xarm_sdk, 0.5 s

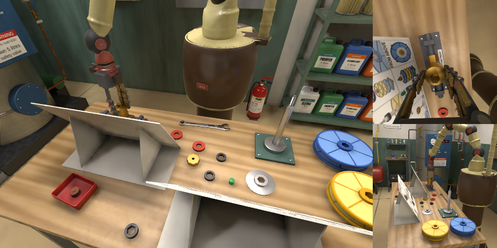R 508 -247 104, 0 0 -100, -100 -10 0, 52. Camera 929 341 580, -64 -39 -66, -50 87 -3
arm.set_servo_cartesian([508.0, -247.3, 103.5, -179.9, 0.1, -84.3])
arm.set_gripper_position(336)

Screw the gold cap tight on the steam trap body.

arm.set_servo_cartesian([507.6, -246.7, 103.6, -180.0, 0.1, -147.4])
arm.set_gripper_position(276)
